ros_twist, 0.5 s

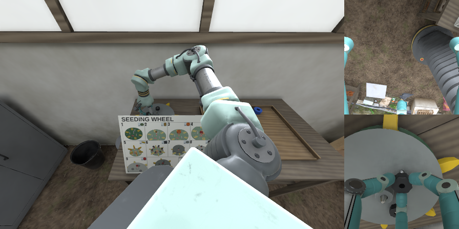R 528 -361 915, 0 0 -100, 98 -22 0, 25, tips 0 -20 146, 17 10 146, -19 11 146. L 496 190 1209, 0 0 -100, 0 -100 0, 142, tips 0 82 147, 71 -41 147, -71 -41 147. Base. Head -50 46. Camera 78 -63 1442, 44 -53 -72, -77 -64 0

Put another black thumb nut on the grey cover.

right_twist: {linear: {x: -0.001, y: 0.000, z: -0.004}, angular: {x: 0.00, y: 0.00, z: 0.05}}
right_gripper: {position: 0.010}
right_thumb: {thumb_x: 0.000, thumb_y: 0.000, thumb_z: 0.000}
right_index: {index_x: 0.000, index_y: 0.000, index_z: 0.000}
right_middle: {middle_x: 0.000, middle_y: 0.000, middle_z: 0.000}
left_twist: {linear: {x: 0.000, y: 0.000, z: 0.000}, angular: {x: 0.00, y: 0.00, z: 0.00}}
left_gripper: {position: 0.142}
left_thumb: {thumb_x: 0.000, thumb_y: 0.000, thumb_z: 0.000}
left_index: {index_x: 0.000, index_y: 0.000, index_z: 0.000}
left_middle: {middle_x: 0.000, middle_y: 0.000, middle_z: 0.000}
cmd_vel: {linear: {x: 0.000, y: 0.000}, angular: {z: 0.000}}
head: {pan: 0.00, tilt: 0.00}
